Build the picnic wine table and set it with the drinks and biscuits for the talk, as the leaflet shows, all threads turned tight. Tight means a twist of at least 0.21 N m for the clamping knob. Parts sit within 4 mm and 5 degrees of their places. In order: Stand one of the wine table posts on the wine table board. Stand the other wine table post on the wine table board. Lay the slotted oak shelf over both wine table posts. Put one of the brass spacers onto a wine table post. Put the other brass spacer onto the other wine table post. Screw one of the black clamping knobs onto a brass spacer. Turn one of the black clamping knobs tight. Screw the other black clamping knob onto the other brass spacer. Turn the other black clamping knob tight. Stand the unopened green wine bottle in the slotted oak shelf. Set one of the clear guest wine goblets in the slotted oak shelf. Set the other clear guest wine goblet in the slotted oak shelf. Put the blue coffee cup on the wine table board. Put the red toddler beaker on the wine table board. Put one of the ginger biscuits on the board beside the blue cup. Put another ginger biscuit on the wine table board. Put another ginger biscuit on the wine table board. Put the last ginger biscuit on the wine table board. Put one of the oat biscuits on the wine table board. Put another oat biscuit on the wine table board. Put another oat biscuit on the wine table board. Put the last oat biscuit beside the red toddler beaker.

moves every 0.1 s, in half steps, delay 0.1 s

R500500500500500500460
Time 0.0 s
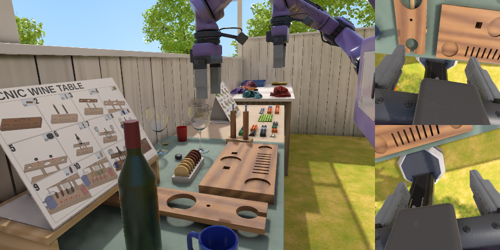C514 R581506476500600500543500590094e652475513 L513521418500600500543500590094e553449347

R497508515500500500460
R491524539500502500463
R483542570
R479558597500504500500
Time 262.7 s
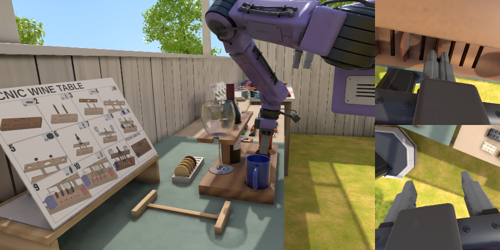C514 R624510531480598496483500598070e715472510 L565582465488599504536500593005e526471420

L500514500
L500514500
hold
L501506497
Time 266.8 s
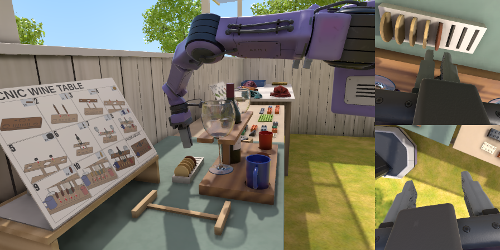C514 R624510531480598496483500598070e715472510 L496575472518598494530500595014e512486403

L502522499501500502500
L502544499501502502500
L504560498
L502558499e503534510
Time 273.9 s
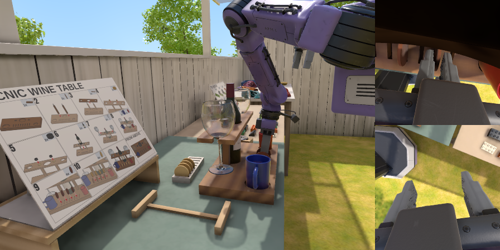C514 R624510531480598496483500598070e715472510 L570585477488599505536500593014e539469431

L499498498
L499478498e492490489
L499450498e488472477
L490416490499500498500e476448456
L481392476e470430435
L464382458500500496500e457424412
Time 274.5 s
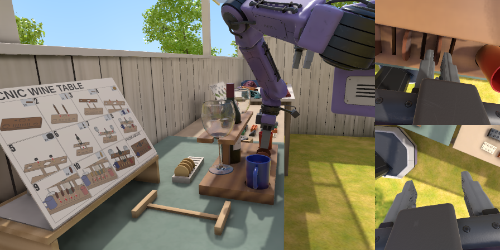C514 R624510531480598496483500598070e715472510 L569579476489599505536500593014e537465428

L454384443500500496500e449430391
L443390431499498494500e444440374
L437396425499498494500e446454361
L428402425498498492500
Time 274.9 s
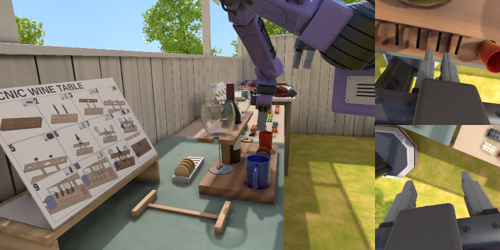C514 R624510531480598496483501598070e715472510 L561557467492600505535498594014e527451405

L420406427498500492500
L407418436497498490500e457504355
L394430450496498488500e462522373
L380454476493498488500e466536411
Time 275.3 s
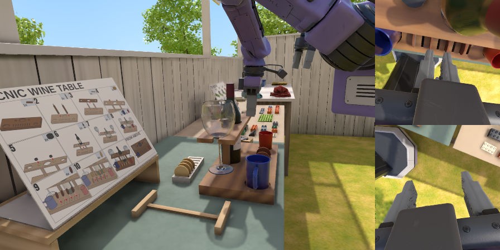C514 R624510531480598496483500598070e715472510 L549543457496600505535497594014e521449386

L370480499492498486500
L365510520491498487500
L369534531492496489500
L378560536492496489500e475550547
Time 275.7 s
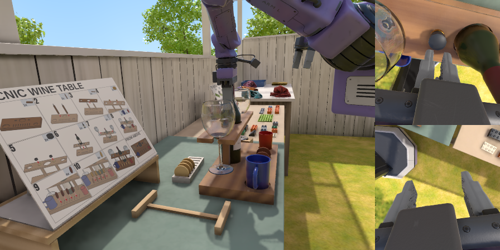C514 R624510531480598496483500598070e715472510 L526539455505600501533497594014e515457376

L387578535493496490500e475560559
L397596532494498489500e478568564
L406606532495498491500e482574568
L417614531495498491500e488580570
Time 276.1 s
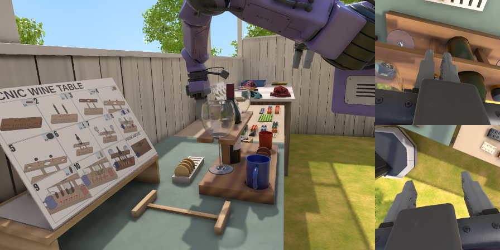C514 R624510531480598496483500598070e715472510 L510549460511599497532499595014e512464384

L427618530496498493500e493584572
L446608522e498574560
L465592514499498498500e501562545
L480560506
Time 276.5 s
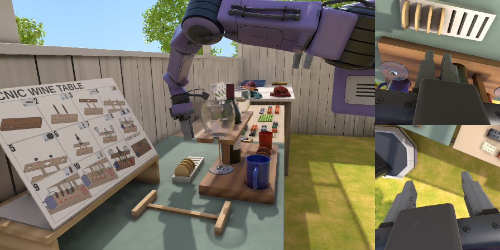C514 R624510531480598496483500598070e715472510 L497568465517598494531500595014e511478396

hold
L498510501
hold
hold
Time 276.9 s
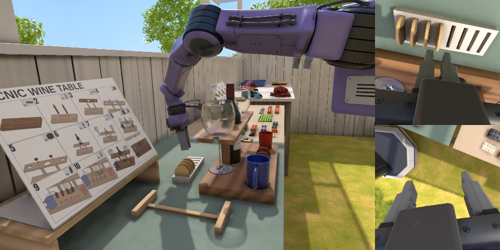C514 R624510531480598496483500598070e715472510 L494575466517598494530500595014e511482399

hold
L501522502
L503544501
L503562501
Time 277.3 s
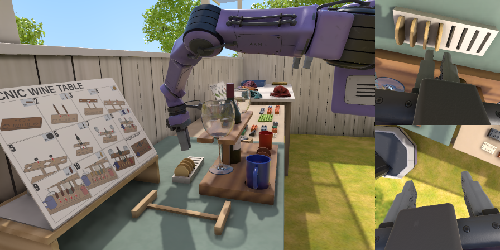C514 R624510531480598496483500598070e715472510 L495576466517598495530500595014e511483399

L501560502
L501550502
L502536499
L502520499
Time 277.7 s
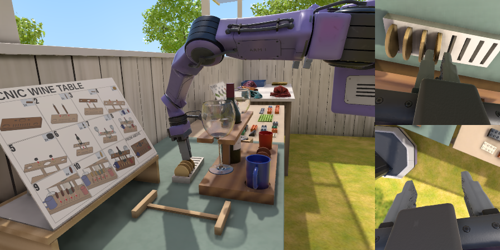C514 R624510531480598496483500598070e715472510 L495586466517598494530500595014e512489403

hold
hold
hold
L498500501500500500497
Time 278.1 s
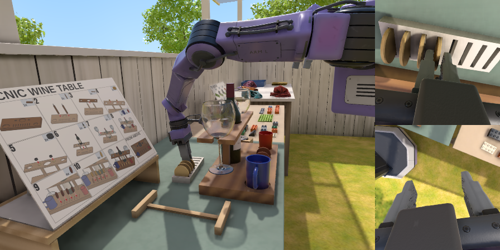C514 R624510531480598496483500598070e715472510 L495588466517598494530500595014e512489403

hold
L500500500500500500497
hold
L502500499500502500497
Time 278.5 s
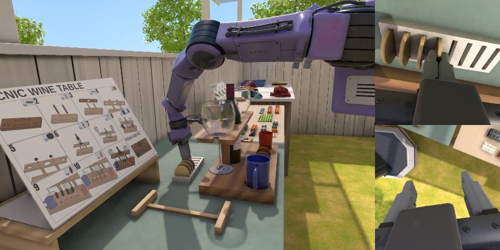C514 R624510531480598496483500598070e715472510 L495588466517598494530500595006e512490403

hold
hold
hold
L500496500
L500476500500500500507e497488490
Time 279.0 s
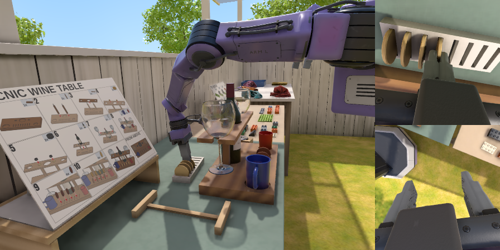C514 R624510531480598496483500598070e715472510 L495588466517598494531500595004e512490403

L500450500e496470480
L504416498501500502500e494448467
L512394496502500504500e494434460
L521376493503500505500e497422452
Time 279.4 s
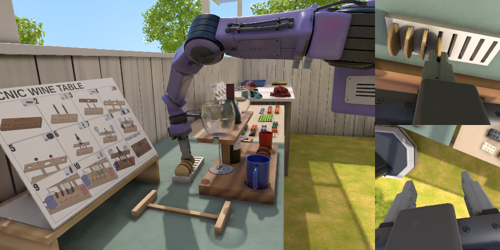C514 R624510531480598496483500598070e715471510 L495582466516599495531500595005e511486401

L528368489502502508500e503416446
L536364487503502510500e507416444
L543364484504502512500e513418443
L556370481504502512500e516422441
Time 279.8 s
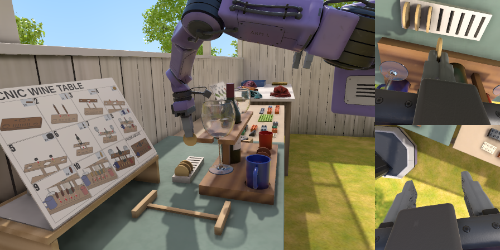C514 R624510531480598496483500598070e715472510 L500558465511599497532499595005e511468389

L568378475504504512500e521428441
L585394468503504510500e523434442
L599410461503504510500e526440443
L612434456501502511500e527446449
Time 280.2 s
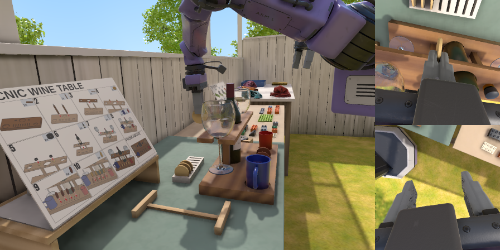C514 R624510531480598496483501598070e715472510 L510540461504600500533499594005e514459382

L623456455502502512500e528452460
L629484456502502512500e528458476
L632508459504502512500e528460492
L628536463503502510500e526466515
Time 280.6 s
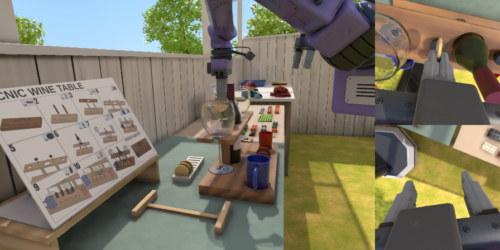C514 R624510531480598496483500598070e715472510 L532531453496600502535500594005e520449374

L619560468503502510500e523472540
L597588473502502508500e516486564
L577610479503502505500e510498583
L556626486e504516597
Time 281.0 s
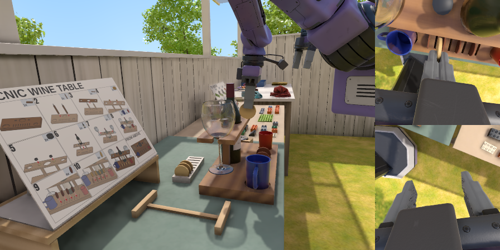C514 R624510531480598496483500598070e715472510 L549539449490599504535500594005e523446379

L540636490503502501500e502534606
L526642493e499552607
L518640495e497564604
L510620497e498564585
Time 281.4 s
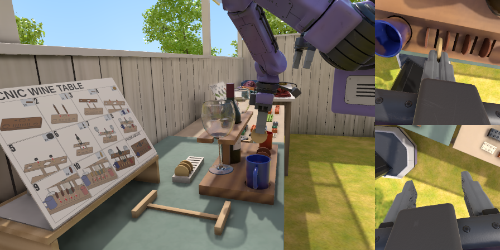C514 R624510531480598496483500598070e715472510 L557564447488599504536500593005e523452401

L505596497e497558563
L501558497e498538535
L501528497500500500500e498522517
L500508500
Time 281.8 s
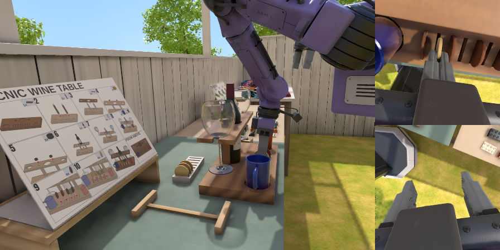C514 R624510531480598496483500598070e715472510 L558579446488599505536500593005e523460409

hold
hold
hold
L500502500
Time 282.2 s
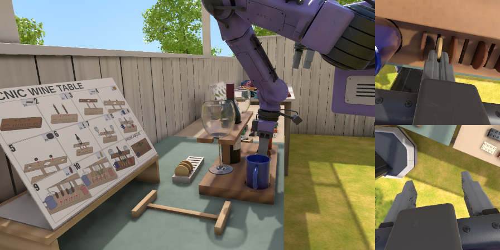C514 R624510531480598496483500598070e715472510 L558579446488599505536500593005e523460409

L500506500
L500512500
L500514500
L500516500
L500514500
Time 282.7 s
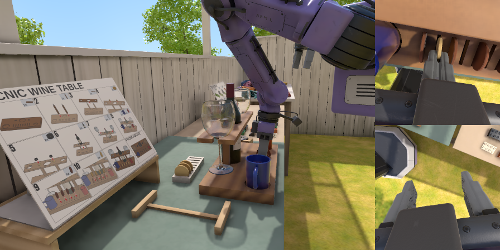C514 R624510531480598496483500598070e715472510 L558581446488599505537500593005e523461410

L500514500
L500514500
L500514500
L500514500
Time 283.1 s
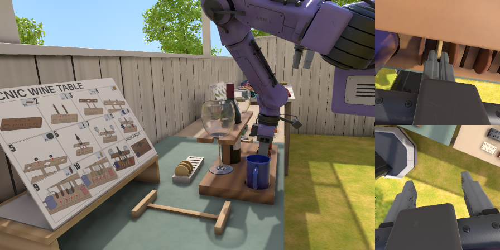C514 R624510531480598496483500598070e715472510 L558583447488599505536500593005e523463412

L500514500
hold
hold
hold
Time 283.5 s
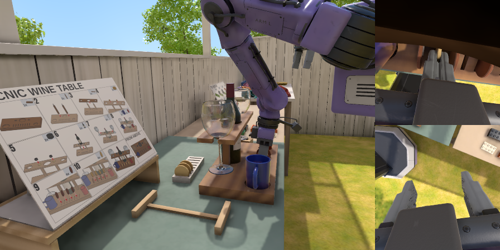C514 R624510531480598496483500598070e715472510 L558585447488599505537500593005e523465413

L500500500500500500510
L500500500500500500509
hold
L500484500
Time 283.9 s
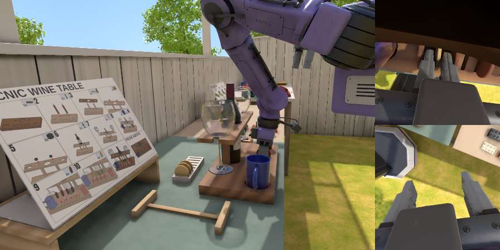C514 R624510531480598496483500598070e715472510 L558586447488599505537500593014e523465413

L500458500
L498424501e501446454
L496394500e502432431
L488374502499498498500e498428408
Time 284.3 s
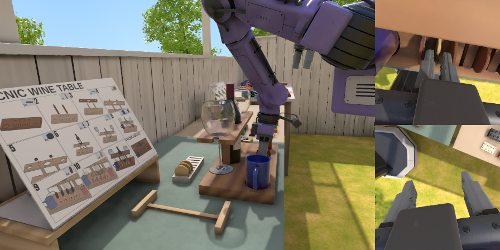C514 R624510531480598496483500598070e715472510 L558580447488599505536500593014e523460410

L477366503e497434393
L459368508499498494500e491452382
L441374513500498491500e486474380
L421388517501496488500e481496388
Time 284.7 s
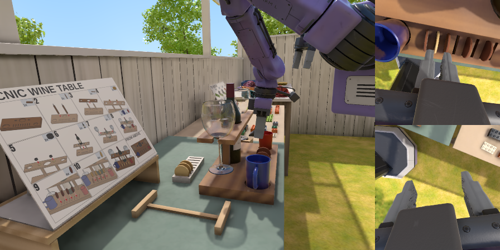C514 R624510531480598496483500598070e715472510 L553556448490599505535499594014e522448388

L403404522500494487500e477514406
L388428528497494486500e476528438
L377452534496494484500e476534468
L376486535493496483500e475540500
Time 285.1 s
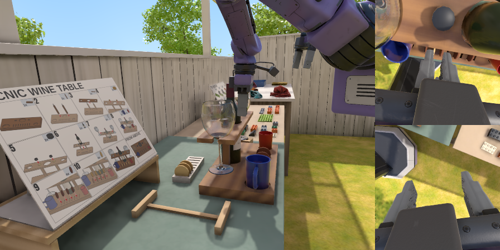C514 R624510531480598496483500598070e715472510 L537540452498600504532497595014e518452375

L376518535492496484500e474544523
L378550531490498485500e473552539
L382570525491498487500e474558548
L388584519493498488500e475566550
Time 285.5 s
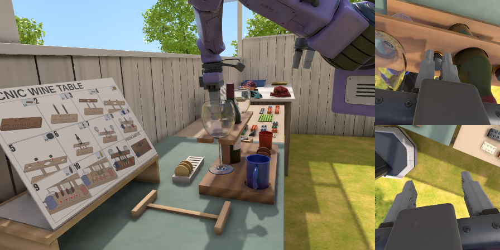C514 R624510531480598496483500598070e715472510 L519542457507600500530498595014e515457378

L394594514494500489500
L406604512495500491500
L419616509496500493500
L442612506
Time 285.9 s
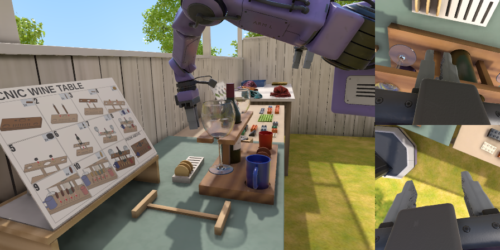C514 R624510531480598496483500598070e715472510 L499559460515599496530500595014e510472389

L463600504499500498500e495562537
L483570502e496546522
L494540501
hold
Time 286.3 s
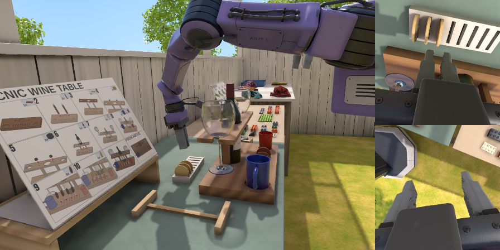C514 R624510531480598496483500598070e715472510 L493574460517598494530500595014e510480394

hold
hold
L503522501
L504544503
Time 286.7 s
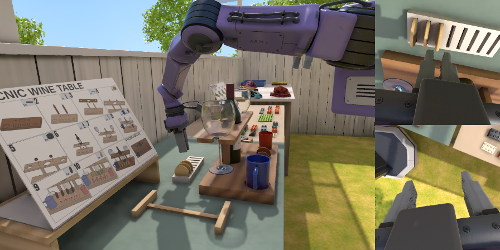C514 R624510531480598496483500598070e715472510 L493575460517598495530500595014e510481394

L505560502498500501500
L503560501
L501550502
L500538500
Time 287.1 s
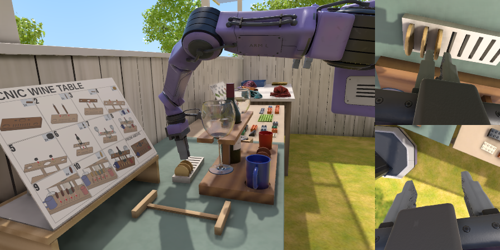C514 R624510531480598496483500598070e715472510 L494583461517598494530501595014e510485397

L500522500
hold
hold
hold
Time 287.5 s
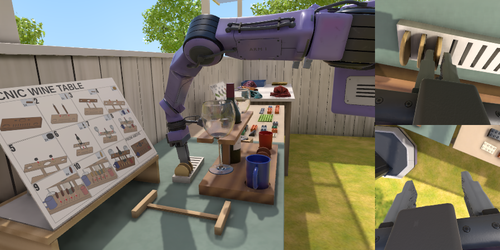C514 R624510531480598496483500598070e715472510 L494588461516598494530501595014e510487399

L500500500501500502497
hold
L500500500500500500497
hold
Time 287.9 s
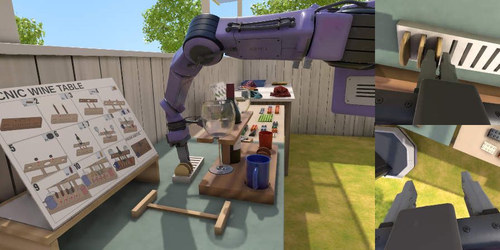C514 R624510531480598496483500598070e715472510 L493588461516599494530501595006e510487399

L500500500500500500497
hold
hold
hold
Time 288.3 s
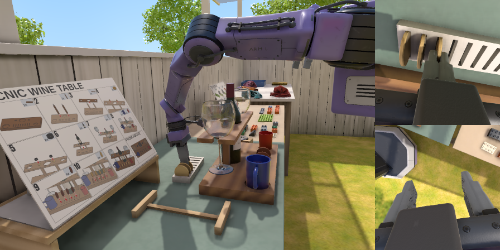C514 R624510531480598496483500598070e715472510 L493588461516599494530501595004e510487399

L500496500
L502476499500500500507e495494487
L502452499e495478478
L502422499
L504402498
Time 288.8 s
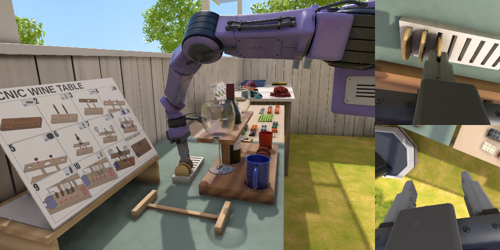C514 R624510531480598496483500598070e715472510 L494582461516599495530500595005e510484396

L511384499
L517374498
L529370498500502500500e509432461
L538372495501502502500e511432458
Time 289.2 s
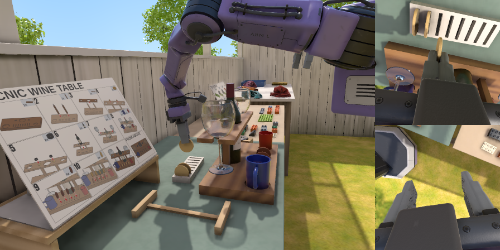C514 R624510531480598496483501598070e715472510 L496562461515599495530500595005e511472391

L554378494e513436457
L569384493500500504500e518436461
L584396491500500504500
L597408491501502506500
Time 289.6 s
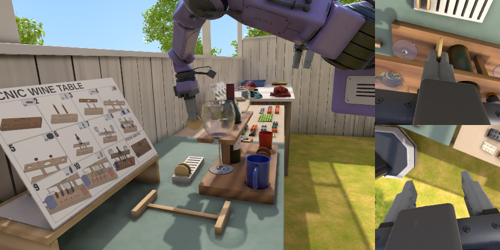C514 R624510531480598496483500598070e715471510 L504544460513599496531500595005e512464385

L609422487501502506500
L618438482501502506500
L625462479501502506500e524458478
L628486477501502506500
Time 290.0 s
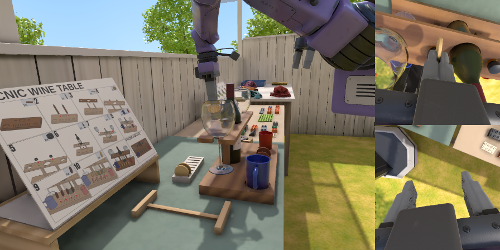C514 R624510531480598496483500598070e715472510 L525531457508600497532500595005e518452378

L628512481501504506500
L627532491503504505500
L622552503503504505500e522480554
L613568512504504507500e522488575
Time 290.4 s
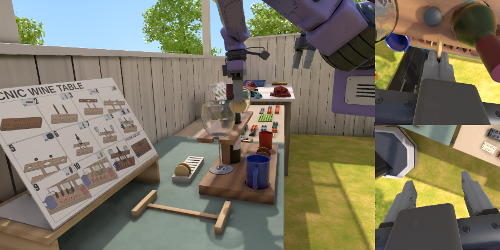C514 R624510531480598496483500598070e715472510 L546535455504600498534501594005e522447382

L593588516503504505500e519502590
L574608515505504504500e517514595
L551622511e512530595
L536630508503502501500e509542593
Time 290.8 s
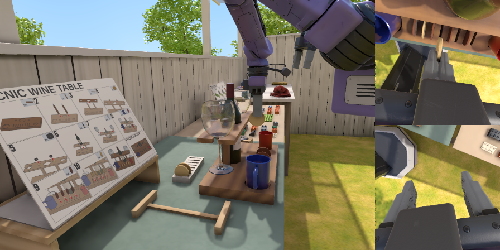C514 R624510531480598496483500598070e715472510 L558548458500600499535501594005e525447394

L522632504e509550588
L514630504e508560582
L507614501e506556567
L504590500e504548550
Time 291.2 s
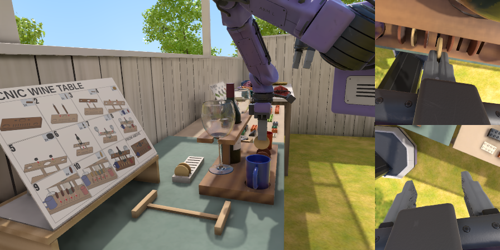C514 R624510531480598496483500598070e715472510 L562570459500600500536500593005e526455409

L502554499e503530530
L502526499e500516513
hold
hold
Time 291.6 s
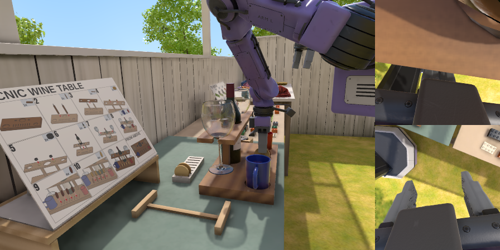C514 R624510531480598496483500598070e715472510 L562579458500600500536500593005e527461415

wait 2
L498504501
L498510501
L499514503
L501514502498502501500
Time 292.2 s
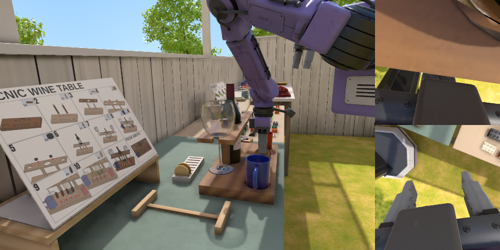C514 R624510531480598496483500598070e715472510 L562580459500600500536500593005e527462416

L501514502
L500514500
L500514500
L499514498
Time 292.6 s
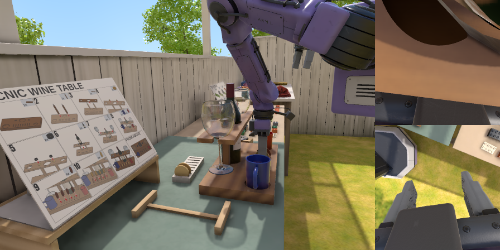C514 R624510531480598496483500598070e715472510 L562582459500600499537501593005e527463417

L499514498
L499516498
L500514500
hold
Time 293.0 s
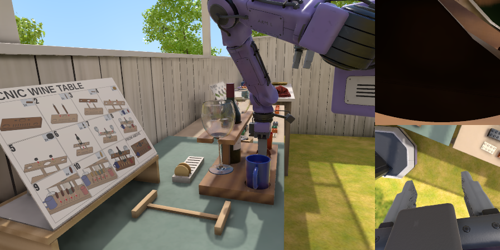C514 R624510531480598496483500598070e715472510 L562584459500600499537501593005e528464419

L500500500
hold
hold
hold
hold
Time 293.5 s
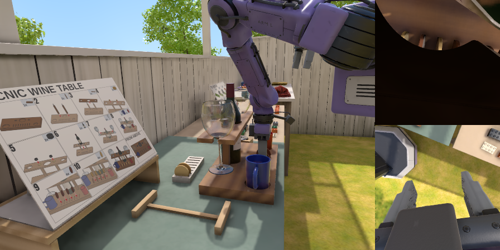C514 R624510531480598496483500598070e715472510 L562585459500600499537501593005e528465419

hold
L500500500500500500510
L500500500500500500509
hold
hold
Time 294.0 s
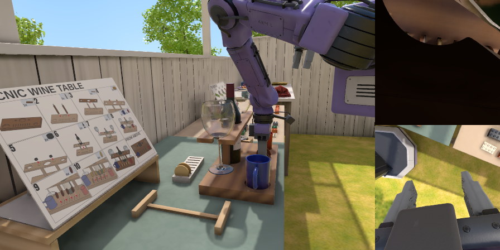C514 R624510531480598496483500598070e715472510 L562585459500600499537501593014e528465419

L500498500
L500482500
L500458500
L497426499
